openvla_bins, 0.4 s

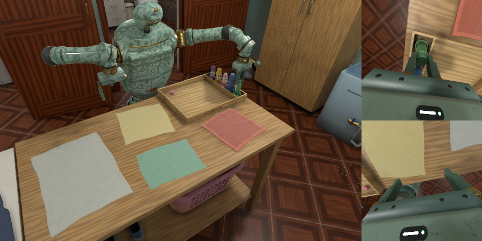R -318 -129 1109, -1 76 65, -85 34 -41, 110. L 340 -231 1319, 0 77 64, -84 35 -41, 26. Base. Camera 795, 0 -77 -64

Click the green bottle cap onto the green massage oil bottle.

128 128 128 128 128 128 255 128 128 129 128 128 128 106 128 128 128
